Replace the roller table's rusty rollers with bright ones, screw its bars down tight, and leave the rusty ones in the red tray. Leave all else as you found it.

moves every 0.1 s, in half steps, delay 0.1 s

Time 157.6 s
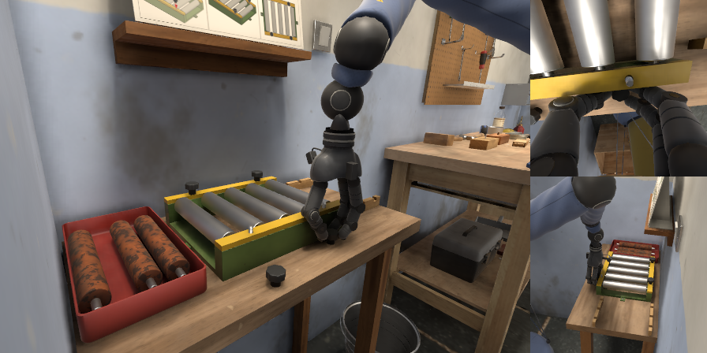C515 R536565384500600500588500547019t500479675i515521677m485521678e593416453

R501494496t500525488i500480492m500478491
R501474496e514482496
R501450496500498500500e530466493
R503420497500482500500e547452493
R503404499500462500500e558446492
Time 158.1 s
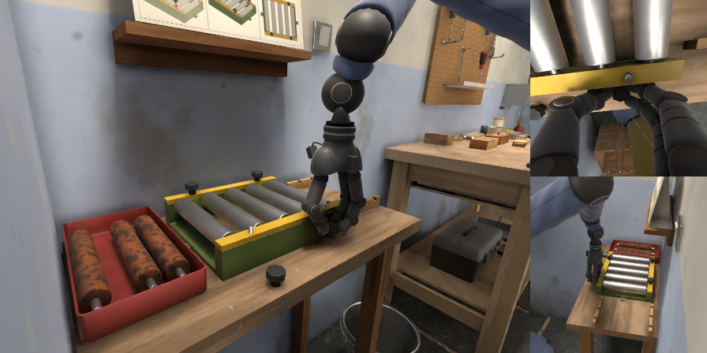C515 R536558384500600500587500549019t500480675i515520677m485521678e599409452

R500408506500438500500e558448490
R496424513500420500500e552458490
R492448516501410498500e537470491
R496470513501406498500e522480491
R496482511501406498500e515484492
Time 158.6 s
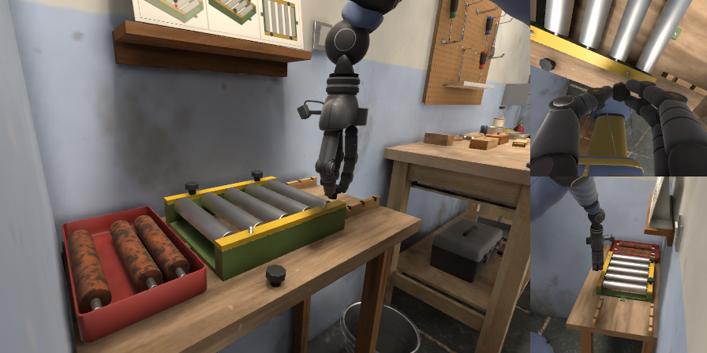C515 R535538388500600500530500595019t500480675i515520677m485521678e610398448

R496484511500406500500e515484492
R496486511500410500500e513486494
R496488513500416500500e510488495
R496490511500428500500e510490495
R497492508500442500500
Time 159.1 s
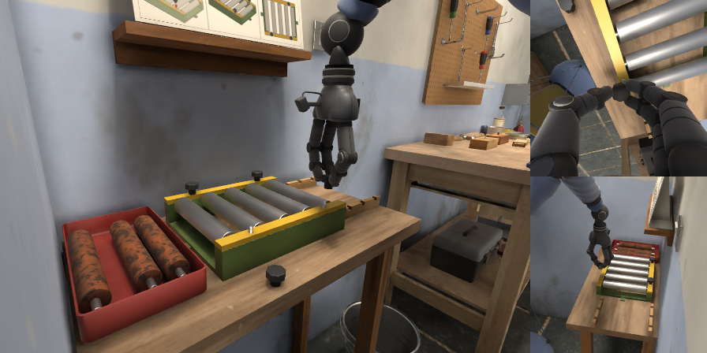C515 R534535392500600500454500589019t500480675i515520677m485521678e614393446

R499498504500460500500
R499506502500478500500
R500512500
R501514498502498501500
R501510498
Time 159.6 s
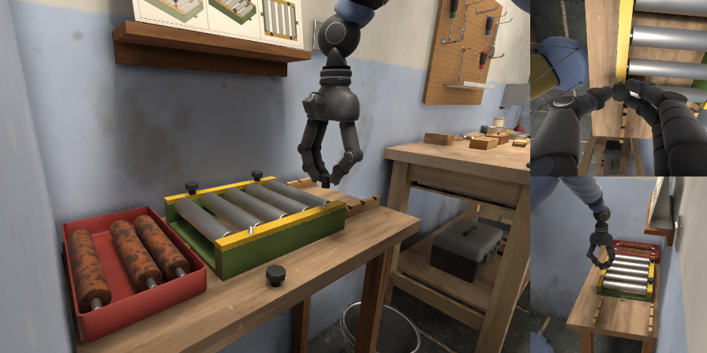C515 R534537393500600500437500578019t500480675i515520677m485521678e613394446

R501504496
R501500496500500500500
hold
hold
R501500498
R501512498
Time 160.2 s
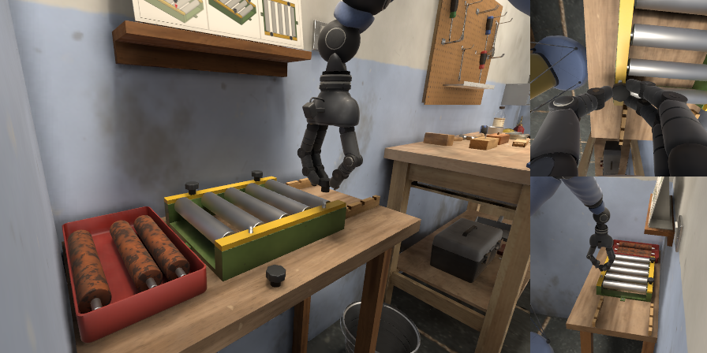C515 R534539393500600500437500578019t500480675i515520677m485521678e612395446

R503524499
R501526498
R501520498
R501514498499500502500
R501508498
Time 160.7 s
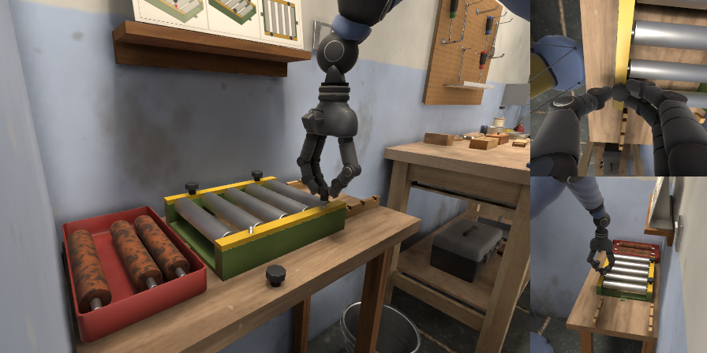C515 R534544393500600500437500578019t500480675i515520677m485521678e609398448

R501506498e496504501
R501506496
R501508496
R501510498
hold
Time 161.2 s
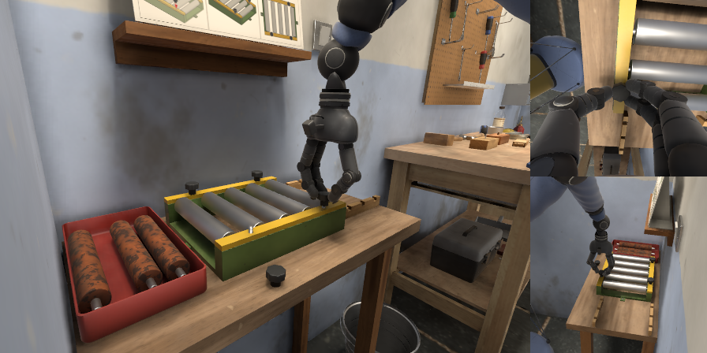C515 R534547393499600500437500578018t500480675i515520677m485520677e608399448

R501502498
hold
hold
R499502497500540500500e492558550
R499502497500580500500e489588575
R498502499498598499500
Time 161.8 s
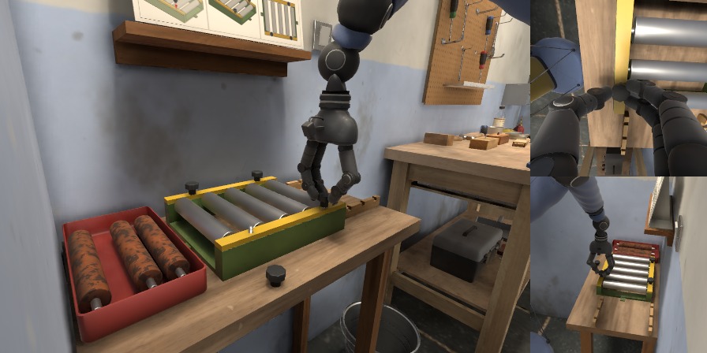C515 R534547393499600500453499588018t500480675i515520677m485521677e607407456

R497502497498600499500
R497502497500600500500e493522515
R497502497500598500500
R497502497500598500500
R498502499500600500500e497520514
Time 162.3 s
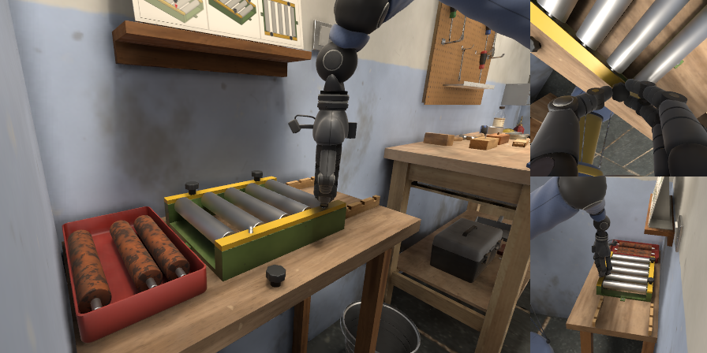C515 R533547393499600500540500592018t500479675i515520677m485520677e606414460

R498502499500600500500
R498502499500598500500e500518513
R498502499500598500500
R498502499500600500500e499520515
R498502499499600502500
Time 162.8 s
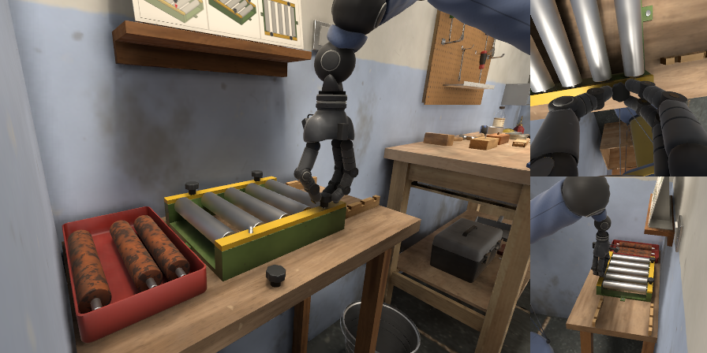C515 R533547393500600500599500516018t500479675i515520677m485520677e605417462

R498502499499600502500e500518513
R499502502500598500500
R500502500500598500500
R500502500502600501500e500520513
R500502500502600501500
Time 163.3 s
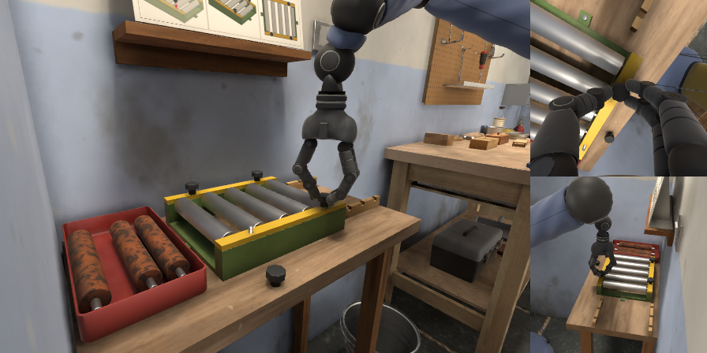C515 R533547394500600499580500440018t500479675i515520677m485520677e605421465

R500502500500598500500e499516510
R500502500500596500500e503500503
R500502500502596501500e503496499
R501502498502598501500
R503502499500598500500e501516511
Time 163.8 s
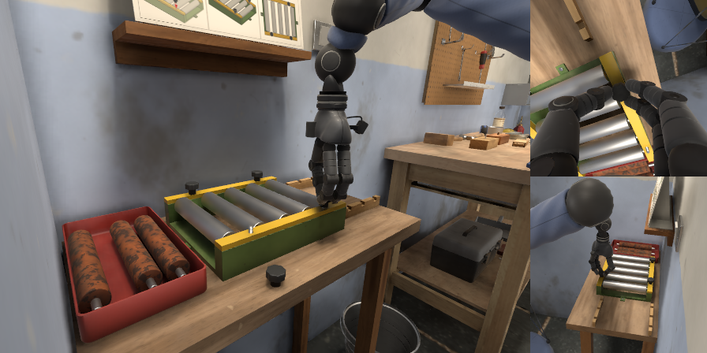C515 R533547394500600500494500400018t500479675i515520677m485520677e606422466

R503502499500598500500
R501502498502600501500e499514510
R501502498502600501500
R501502498500600500500e497516508
R501502498500600500500
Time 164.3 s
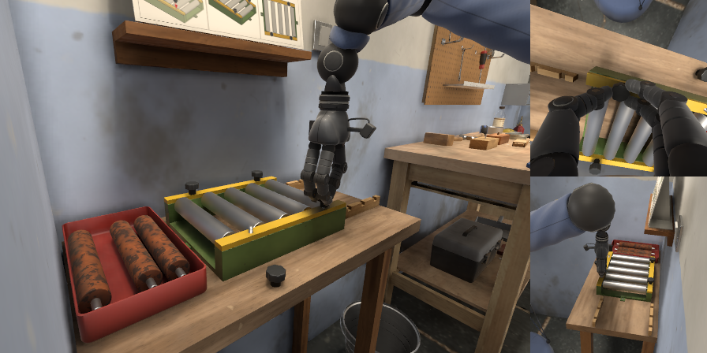C515 R534547394499600500418499443018t500479675i515520677m485520677e606425468

R501502498500600500500e497516508
R501502498500592500500t500519492i500486495m500484494
R496500499501554498500t500507498i500495499m500494499
R492498497501510498500t500499500i500501500m500501500
R492498497500460500500t500499500i500502500m500502500e499494496
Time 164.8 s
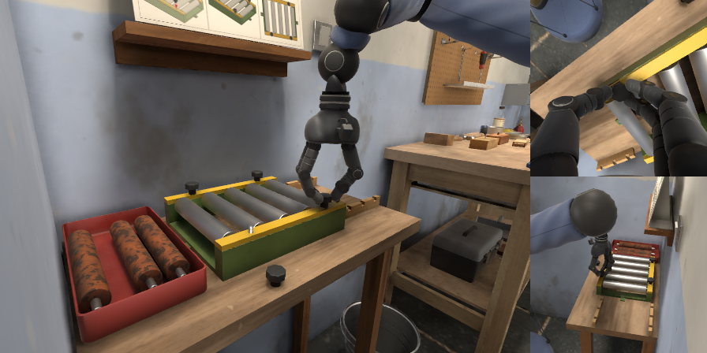C515 R534547393500600500400500498020t500477676i515520677m485520677e604427469

R496498499500424500500t500499499i500504500m500504500e503490497
R499498497500406500500t500498499i500505500m500505500
R499498497502402501500t500496500i500506501m500507501e503492497
R499498497501402503500t500495501i500506501
R501496496500402500500t500495501e506488496
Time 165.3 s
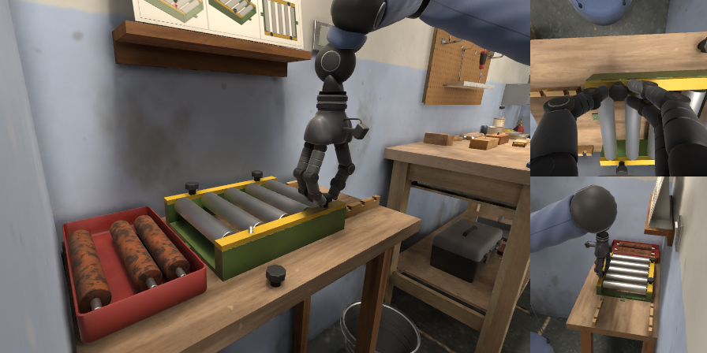C515 R533548394500600500427500432032t500472676i515526677m485527678e605424467

R501496496500404500500t500498500m500502500
R501498496500404500500e504488495
R503500497500404500500t500501500
R501498496500404500500i500501500
R501496498502404501500e502490494
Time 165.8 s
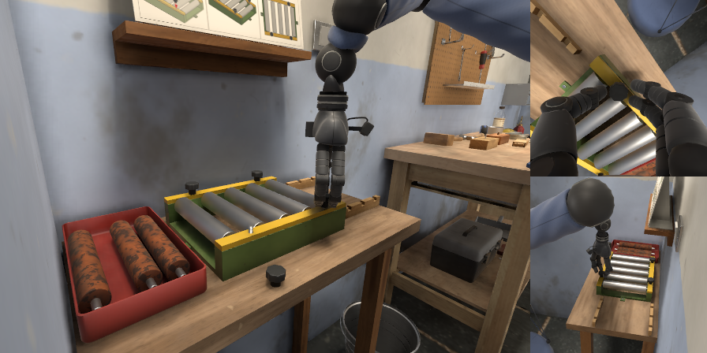C515 R533548393500600499507499400038t500469676i515529678m485529678e605421465

R501496498502402501500
R501498498500402500500t500499500e504488495
R503498499500404500500
R501496498500404500500e506488496
R503498499500404500500
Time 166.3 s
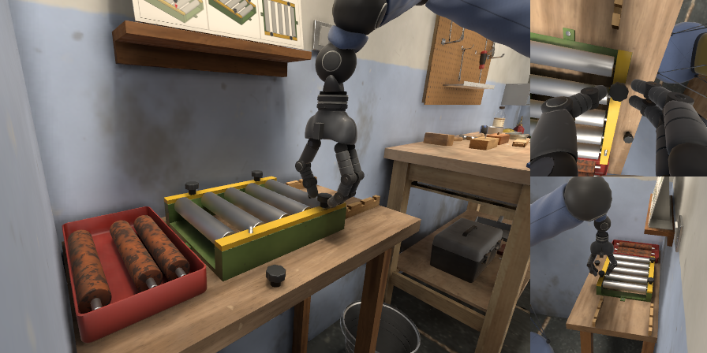C515 R533547393500600500587500450039t500469676i515530678m485529678e606417463

R501498498500404500500e504490495
R501498498500404500500
R501498498500404500500e504488493
R501498498500404500500
R501496496500402500500
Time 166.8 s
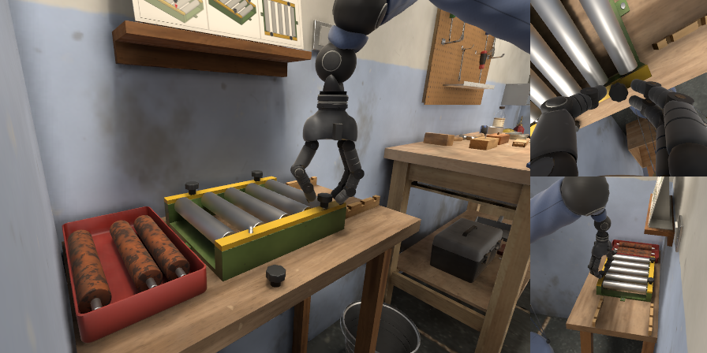C515 R533548394500600500596500528039t500468676i515530678m485529678e606414460

R501498496500402500500e504490495
R501498498499404502500
R498498499501404503500e504488493
R499496497502404501500
R501496496500404500500e501488490
